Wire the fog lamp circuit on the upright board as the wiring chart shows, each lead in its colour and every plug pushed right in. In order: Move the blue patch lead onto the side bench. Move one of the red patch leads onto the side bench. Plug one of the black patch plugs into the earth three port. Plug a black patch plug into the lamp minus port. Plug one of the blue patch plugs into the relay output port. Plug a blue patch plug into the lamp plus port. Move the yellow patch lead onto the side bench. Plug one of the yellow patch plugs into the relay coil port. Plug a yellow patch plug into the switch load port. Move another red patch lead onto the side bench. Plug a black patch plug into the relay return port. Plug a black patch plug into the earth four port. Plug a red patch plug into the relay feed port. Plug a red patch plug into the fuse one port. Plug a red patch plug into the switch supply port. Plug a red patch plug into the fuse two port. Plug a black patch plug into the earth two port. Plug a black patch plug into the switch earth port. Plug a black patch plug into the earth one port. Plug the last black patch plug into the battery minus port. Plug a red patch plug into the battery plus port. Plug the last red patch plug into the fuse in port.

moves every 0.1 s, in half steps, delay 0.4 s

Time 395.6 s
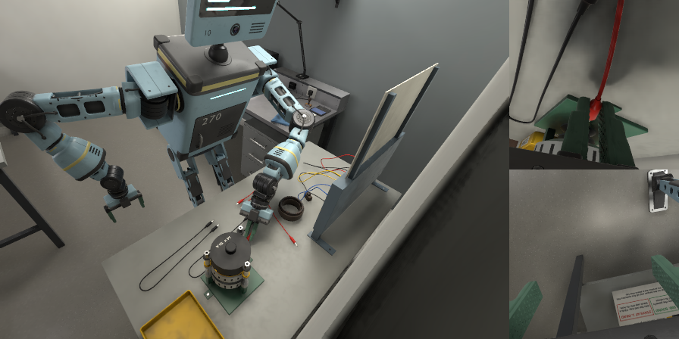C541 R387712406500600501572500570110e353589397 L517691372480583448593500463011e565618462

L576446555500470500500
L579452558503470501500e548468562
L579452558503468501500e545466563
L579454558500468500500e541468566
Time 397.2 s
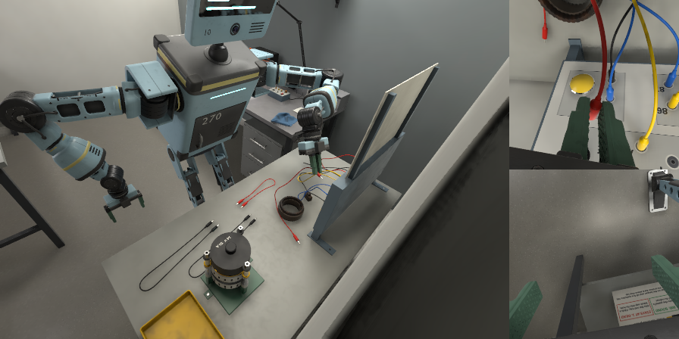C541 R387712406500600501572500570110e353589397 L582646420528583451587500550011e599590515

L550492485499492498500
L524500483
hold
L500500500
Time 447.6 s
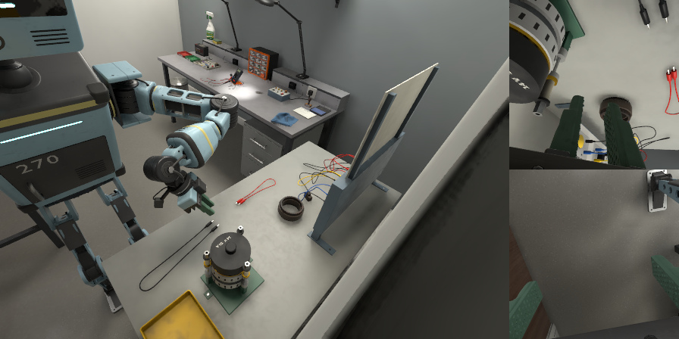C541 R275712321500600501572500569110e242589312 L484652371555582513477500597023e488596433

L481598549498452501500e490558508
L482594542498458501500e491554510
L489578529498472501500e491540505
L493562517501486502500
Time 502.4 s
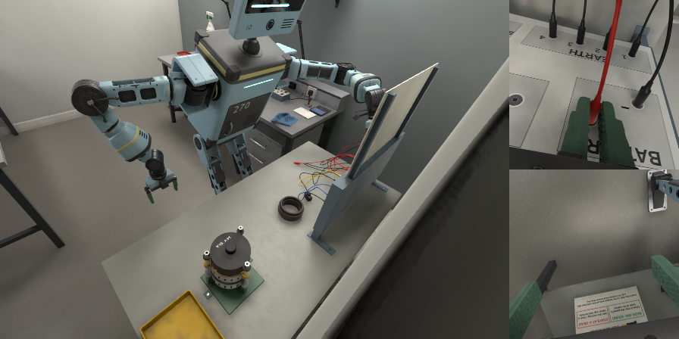C541 R416712434500600501571500570110e383589425 L656642465529591471572499570011e629594557

L500500500500500500500
hold
hold
hold
L500500500500500500510
L500500500500500500507
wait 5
L485488511497506499500
L460470531497518497504
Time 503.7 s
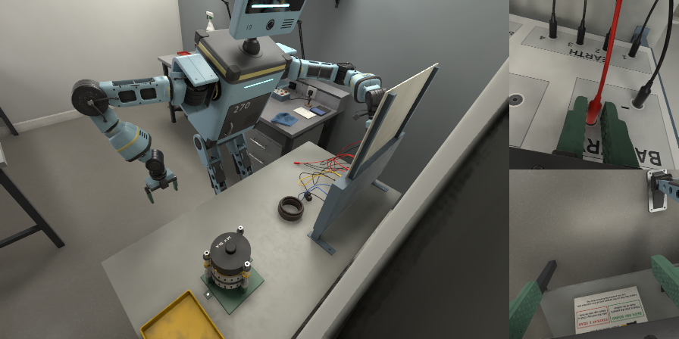C541 R416712434500600501571500570110e383589425 L656642465529591471572500570018e629594557

L439478544499532498500
L427508548500546500500
L429534541500554500500
L438542529500556500500
L444542523500556500500
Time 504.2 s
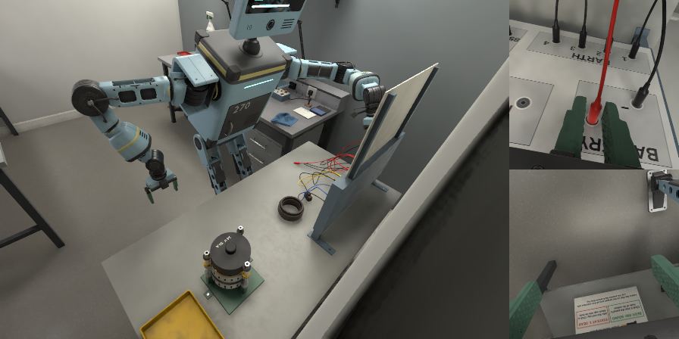C541 R416712434500600501571500570110e383589425 L652639468528590468576500565022e628594562

L446542520500556500500e491504535
L446542520500556500500
L448542520500556500500
L448544522500556500500
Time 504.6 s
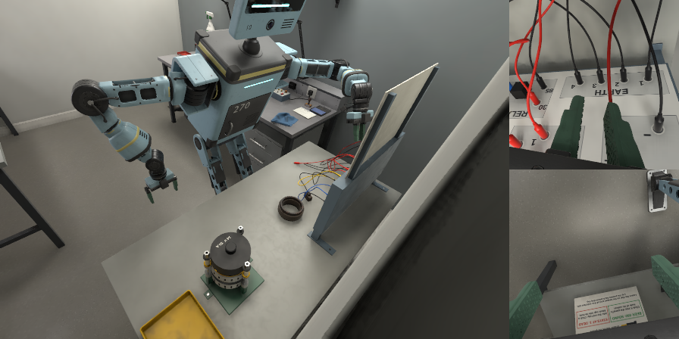C541 R416712434500600501571500570110e383589425 L637643476515590460595499533022e626596576

L448544522500556500500
L448544522501556497500
L448544520499556498500
L446544520500556500500
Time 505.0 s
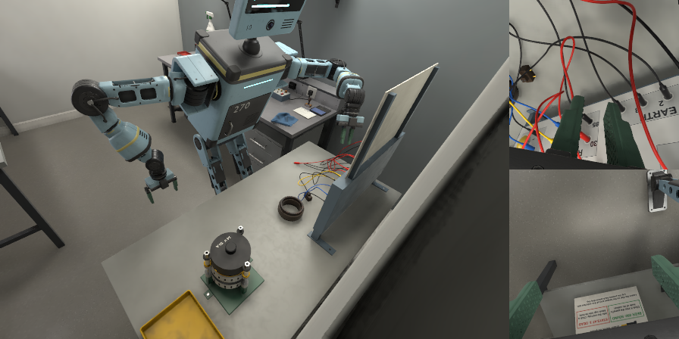C541 R416712434500600501571500570110e383589425 L625652481496590457600500491022e624598581

L446544520502556499500
L446542520502556499500
L448542520500556500500e504512482
L448544522500556500500e505512477
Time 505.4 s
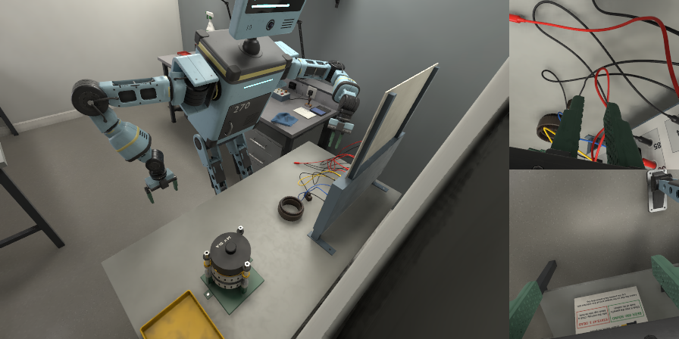C541 R416712434500600501571500570110e383589425 L614662486479590463587499450022e624601583

L448544520500556500500e506516473
L446544520500556500500
L446544520499556498500
L448544522501554497500
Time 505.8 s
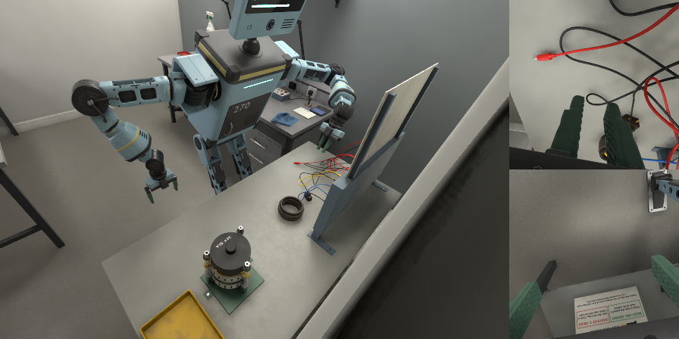C541 R416712434500600501571500570110e383589425 L602671490465590475559500419022e624605580

L449544519502552499500
L461548515500542500500
L474552511500528500500
L487542506500514500500
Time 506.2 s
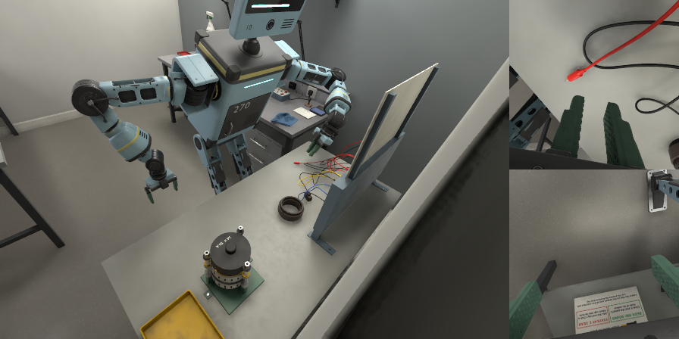C541 R416712434500600501571500570110e383589425 L590681495458590491520500402022e625609573

L494520502
hold
hold
L502500499501506496500
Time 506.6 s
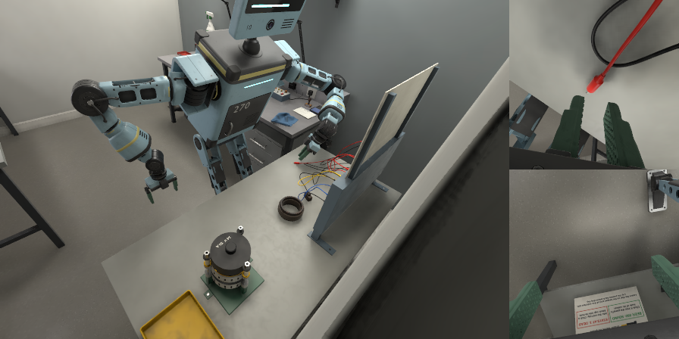C541 R416712434500600501571500570110e383589425 L582691498457590505488500401022e625615566

L502502499499512492500
L499502498499516490500e504494482
L499502498499516490500
L500502500497514491500
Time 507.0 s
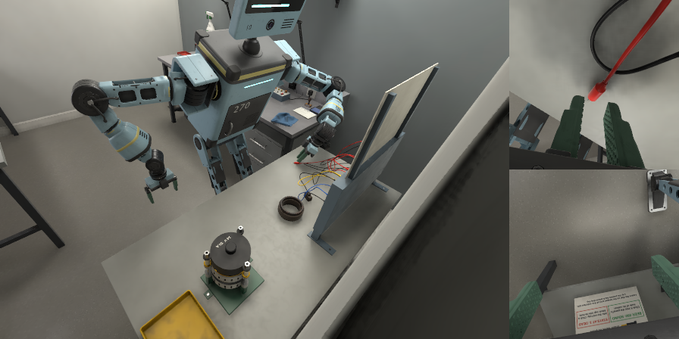C541 R416712434500600501571500570110e383588425 L581694499457590506486500401022e625617565

L500506500497512492500
L500516500498508494500
L500524500499504498500
L500520500
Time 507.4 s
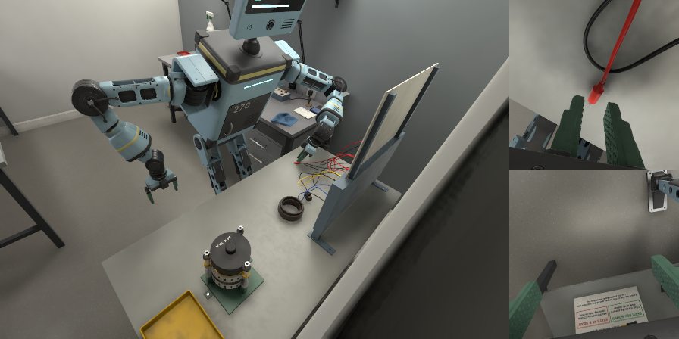C541 R416712434500600501571500570110e383589425 L581694498464593509476500403022e625616562

L500512500
hold
hold
L500500500500500500478
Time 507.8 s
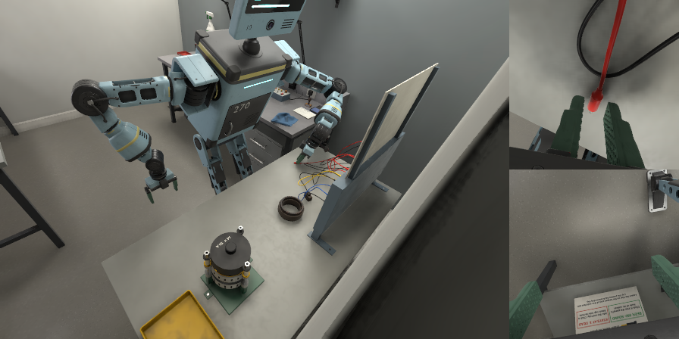C541 R416712434500600501571500570110e383589425 L581697498469594510470500405022e625617560

hold
hold
hold
hold
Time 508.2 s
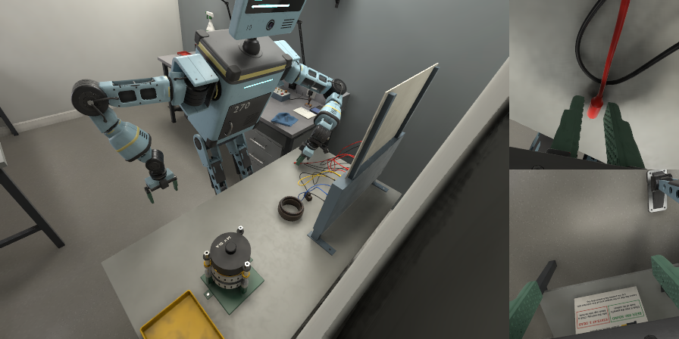C541 R416712434500600501571500570110e383589425 L581699498468594510470500405022e625618560

hold
L503456497500494500500
L508408493501486502500
L515382489501476504500e511444526
L521378487501468504500e509442527
L524374483501462504500e507444527
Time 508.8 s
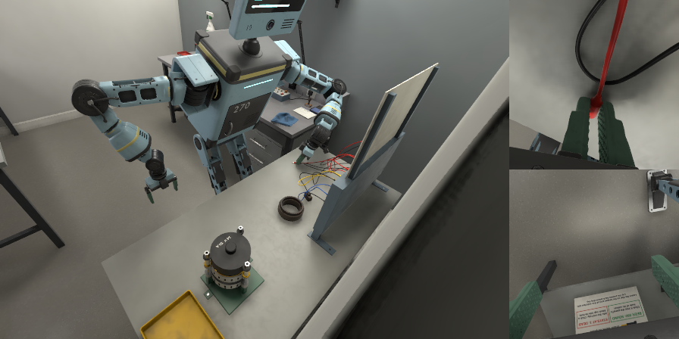C541 R416712434500600501571500570110e383589425 L581699498468594510470500405010e625618560

L524376483502460506500e504448524
L527378480500458506500
L528388478500456506500
L532424476500450506500
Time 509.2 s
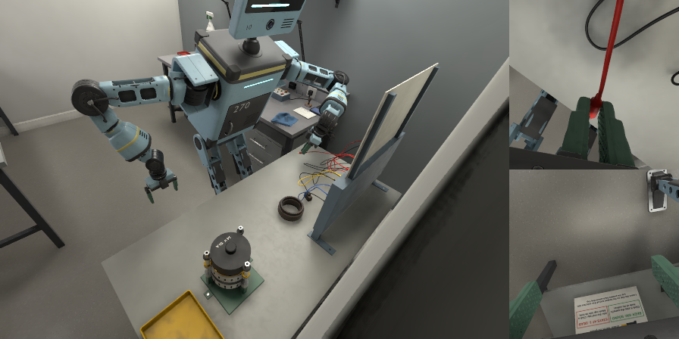C541 R416712434500600501571500570110e383588425 L585676496466594504486500401010e627607565

L536462475498446507500
L538486475498444507500
L537494473497444505500
L537496473497444503500
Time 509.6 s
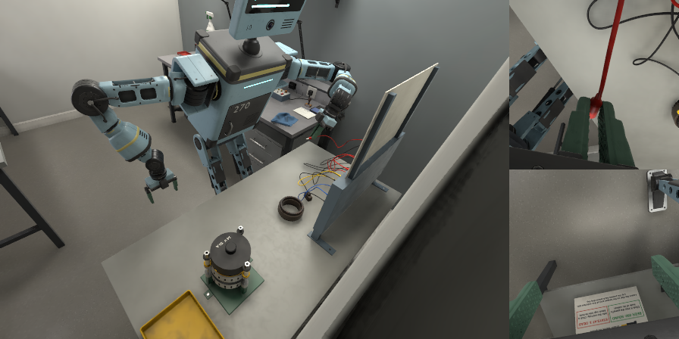C541 R416712434500600501571500570110e383589425 L590650492464593493518500402010e627597571

L536496475495444504500e495492516
L536496475495444504500
L536494475495446504500
L535494473495446504500
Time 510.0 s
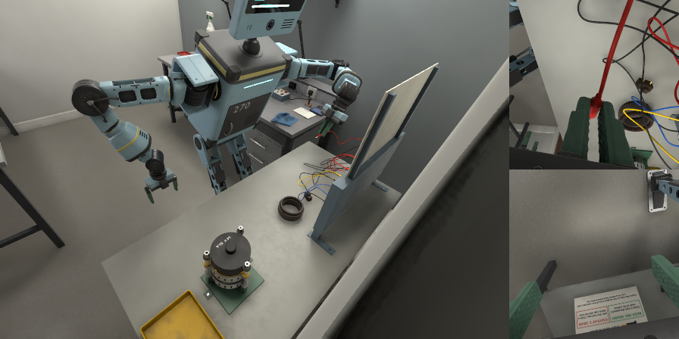C541 R416712434500600501571500570110e383589425 L598645486466591477556501417010e626596575

L535496473495444504500
L536496475494444502500
L536496475494444502500
L533496474494444502500
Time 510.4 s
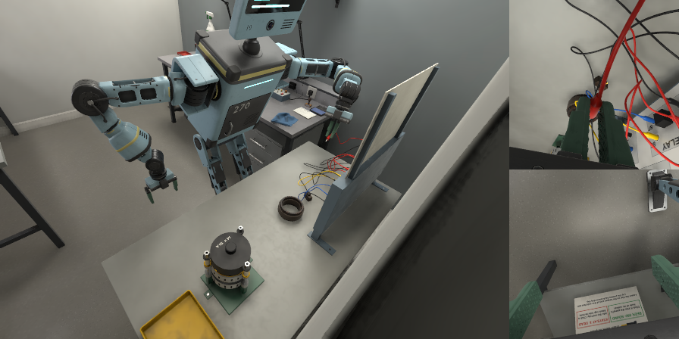C541 R416712434500600501571500570110e383589425 L606644481477590462585500448010e625595578

L533496474496446501500e506494479
L535496473496446499500
L535494473496444499500
L534498476496444499500
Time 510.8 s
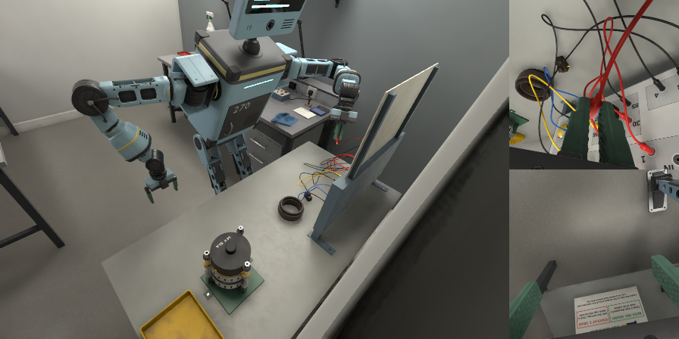C541 R416712434500600501571500570110e383588425 L614643475494588452599500487010e626595578

L536496475496444499500
L539500472496446499500
L540504468495450497500e506502443
L542506462497466497500e504500444
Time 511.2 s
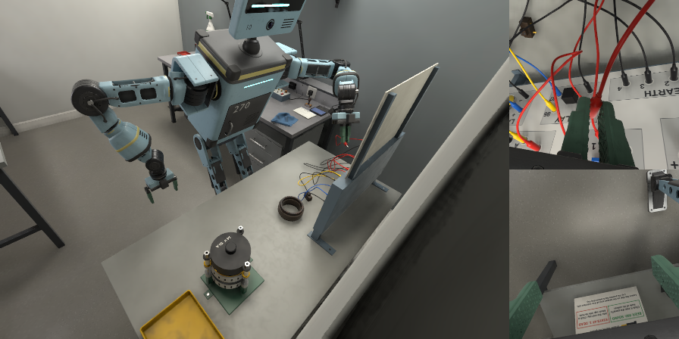C541 R416712434500600501571500570110e383589425 L622642469515586451596500529010e627595572

L542506461499482498500e502500455
L527504474
hold
hold
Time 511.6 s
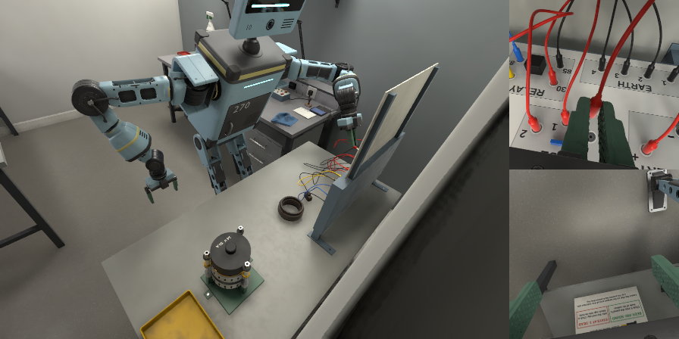C541 R416712434500600501571500570110e383589425 L630642463535584458577501564010e628596561

hold
hold
hold
L513496487
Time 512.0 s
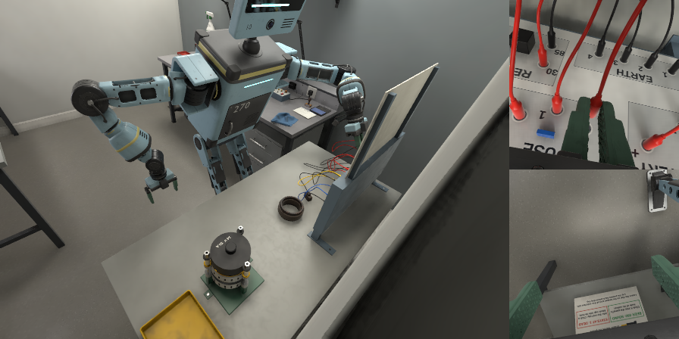C541 R416712434500600501571500570110e383589425 L636643457539583460571500570010e629596555

L523492475
L520492478
L513498487
L509500490
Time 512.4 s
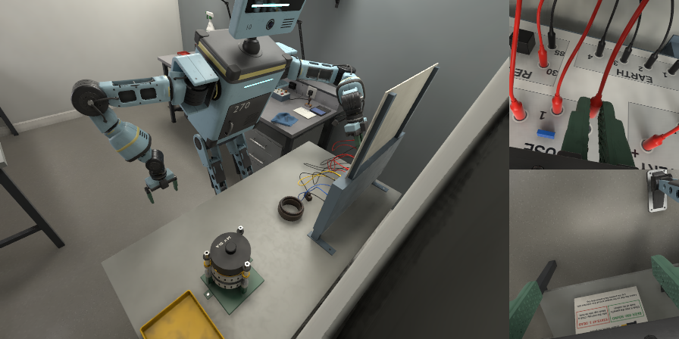C541 R416712434500600501571500570110e383589425 L636643457539583460572500570010e629596555

L508500491
L506500494
hold
hold
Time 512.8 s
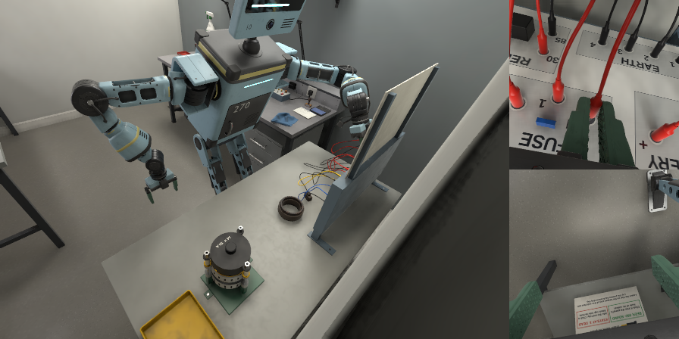C541 R416712434500600501571500570110e383589425 L640642453538583460572500570010e629596552

hold
L506500494
L508500493
hold
L503500497
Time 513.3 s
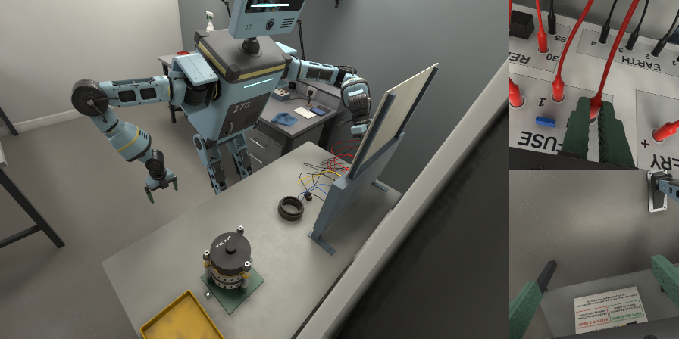C541 R416712434500600501571500570110e383589425 L640642452538584461572500570010e629596551

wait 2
L509500490
L516500484
L521500480
L524500477
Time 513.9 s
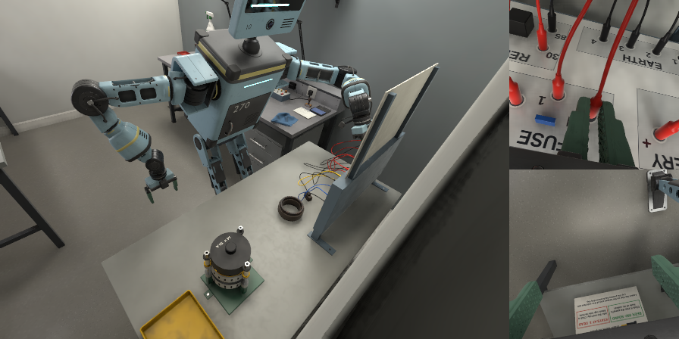C541 R416712434500600501571500570110e383589425 L641642452538584461572500570010e629596550

L520500483
hold
L508500493
L502500499
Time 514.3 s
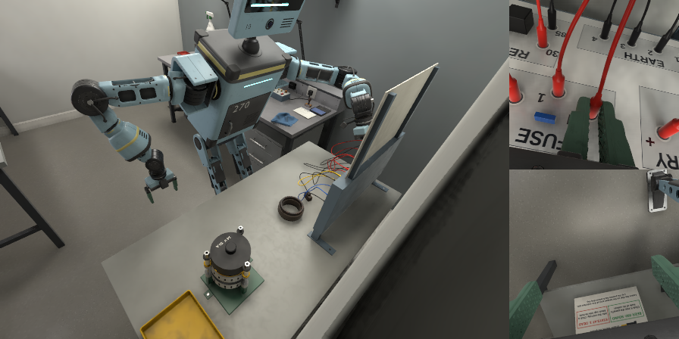C541 R416712434500600500571500570110e383589425 L642642450537585462572500570011e628596548

L500500500
hold
hold
hold
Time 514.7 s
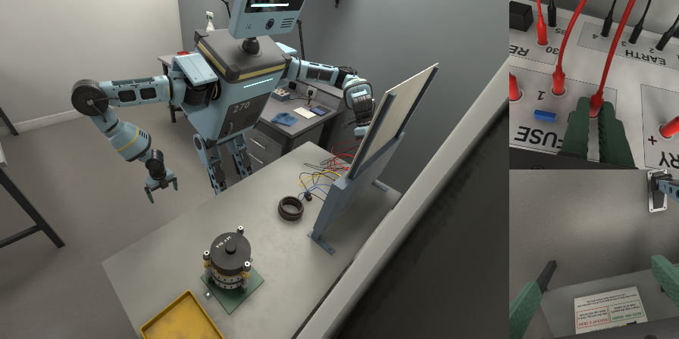C541 R416712434500600501571500570110e383589425 L643642450538584461572500570011e628596548

L502500499500500500510
L500500500500500500507
L500500500
hold
L491486511
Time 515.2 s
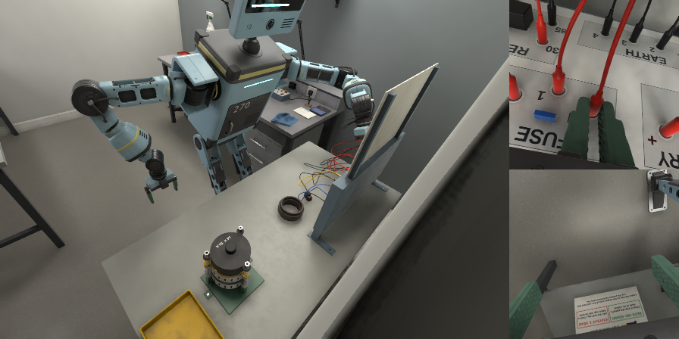C541 R416712434500600501571500570110e383589425 L643642450538584461572500570011e628597548

L474462528501500502500
L456448544503500503513e503470533
L440454560506500506500e501468535
L431466570510500509500e500476542
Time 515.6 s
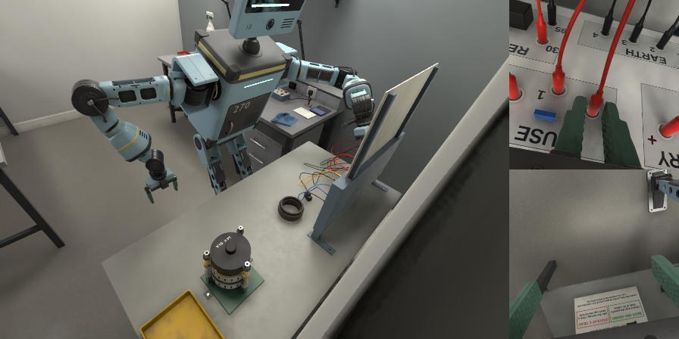C541 R416712434500600501571500570110e383589425 L643642450538584461572500570018e628597548

L428470573510500509500e498480543
L428470573510500509500
L428472573512500511500
L429472572512500511500
